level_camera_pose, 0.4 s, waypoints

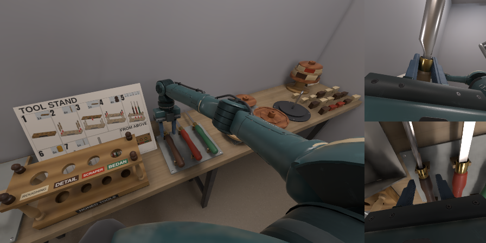R -66 503 482, 1 96 -27, 91 11 41, 46. L -439 19 50, 56 -32 77, 81 -1 -59, 26. Base. Head -25 42. Camera 525, 0 67 74, 100 0 0
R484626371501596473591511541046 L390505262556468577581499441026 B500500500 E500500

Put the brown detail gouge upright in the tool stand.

R484631369501596473591511541046 L390505262555468577581499441000
